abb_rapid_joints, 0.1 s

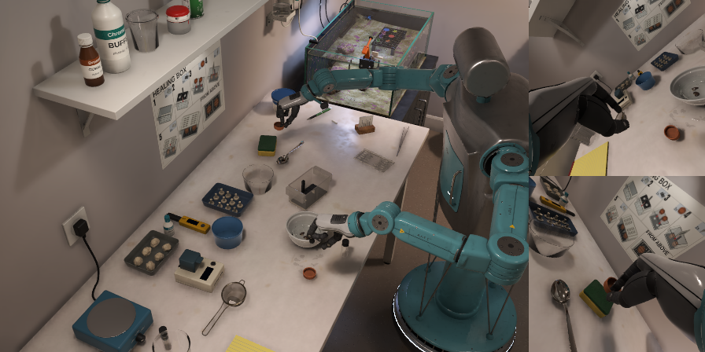R joints 62 53 -43 91 46 -55 27, 666 -352 124, 24 1 -97, 97 6 24, 0, tips 15 37 125, 17 49 125, 6 45 63. L joints 93 74 -79 108 70 -39 22, 599 324 196, 30 -11 -95, -89 33 -32, 9, tips 15 -30 124, 15 -64 125, 7 -44 74. Torso joints 212. Base. Camera 744 1374 1288, 0 -77 -63, -100 2 -2
T_ROB_R: MoveAbsJ [62.3,53.3,-43.2,91.2,45.7,-55.4,26.9], vmax, fine, tool0;
T_ROB_R: g_MoveTo 0.0;
T_ROB_R: Set_thumb [14.8,37.0,124.8];
T_ROB_R: Set_index [16.9,49.4,124.9];
T_ROB_R: Set_middle [6.1,44.8,62.6];
T_ROB_L: MoveAbsJ [92.8,74.1,-79.1,107.8,70.4,-38.9,21.5], vmax, fine, tool0;
T_ROB_L: g_MoveTo 9.0;
T_ROB_L: Set_thumb [15.3,-29.8,124.2];
T_ROB_L: Set_index [15.3,-63.7,125.4];
T_ROB_L: Set_middle [6.6,-44.0,74.3];
Set_torso [212.3];
Set_base [0.0,0.0,0.0];

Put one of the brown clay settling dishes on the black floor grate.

T_ROB_R: MoveAbsJ [62.6,51.8,-44.9,95.8,48.1,-55.8,24.2], vmax, fine, tool0;
T_ROB_R: g_MoveTo 0.1;
T_ROB_R: Set_thumb [17.4,51.9,119.8];
T_ROB_R: Set_index [17.9,43.4,121.9];
T_ROB_R: Set_middle [6.1,44.8,62.4];
T_ROB_L: MoveAbsJ [92.9,74.2,-79.0,107.9,70.5,-39.0,21.6], vmax, fine, tool0;
T_ROB_L: g_MoveTo 8.8;
T_ROB_L: Set_thumb [15.3,-29.6,124.3];
T_ROB_L: Set_index [15.3,-63.9,125.3];
T_ROB_L: Set_middle [6.5,-43.9,74.2];
Set_base [0.0,0.2,0.0];
